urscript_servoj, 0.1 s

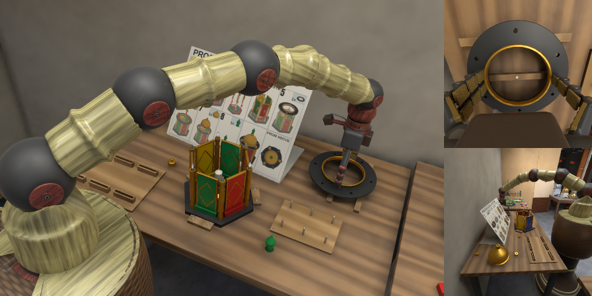R joints 24 65 14 41 0 60 56, 776 -329 38, 0 0 -100, -99 -17 0, 127. Torso joints 244. Base. Camera -234 -559 929, 64 42 -65, 58 -81 4
servoj([0.4174, 1.1277, 0.2441, 0.7239, 0.0020, 1.0425, 0.9818])
rq_move(9)
set_torso([0.244])
set_base([0.000, 0.000, 0.0000])

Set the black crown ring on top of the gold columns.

servoj([0.4176, 1.0463, 0.2346, 0.7613, 0.0016, 1.0929, 0.9818])
rq_move(43)
